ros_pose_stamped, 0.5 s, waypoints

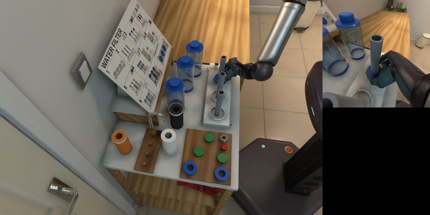R 427 -194 58, 54 5 -84, 9 -100 0, 28, tips 14 18 124, 15 76 125, 6 45 63, -10 43 56, -22 42 51. Base. Camera 484 546 868, 19 -54 -82, -98 -20 -9
pose: {position: {x: 0.4273, y: -0.1935, z: 0.0578}, orientation: {x: -0.959, y: -0.043, z: -0.280, w: 0.013}}
gripper: {position: 0.0277}
thumb: {thumb_x: 0.0143, thumb_y: 0.0177, thumb_z: 0.1243}
index: {index_x: 0.0146, index_y: 0.0761, index_z: 0.1254}
middle: {middle_x: 0.0063, middle_y: 0.0448, middle_z: 0.0628}
ring: {ring_x: -0.0100, ring_y: 0.0432, ring_z: 0.0559}
little: {little_x: -0.0220, little_y: 0.0420, little_z: 0.0510}
base: {forward: 0.0000, left: 0.0000, turn_left: 0.000}

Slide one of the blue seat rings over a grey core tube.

pose: {position: {x: 0.4273, y: -0.1937, z: 0.0541}, orientation: {x: -0.959, y: -0.037, z: -0.281, w: 0.016}}
gripper: {position: 0.0436}
thumb: {thumb_x: 0.0148, thumb_y: 0.0058, thumb_z: 0.1243}
index: {index_x: 0.0149, index_y: 0.0878, index_z: 0.1253}
middle: {middle_x: 0.0063, middle_y: 0.0433, middle_z: 0.0688}
ring: {ring_x: -0.0100, ring_y: 0.0407, ring_z: 0.0594}
little: {little_x: -0.0215, little_y: 0.0405, little_z: 0.0540}
base: {forward: -0.0001, left: -0.0001, turn_left: 0.000}
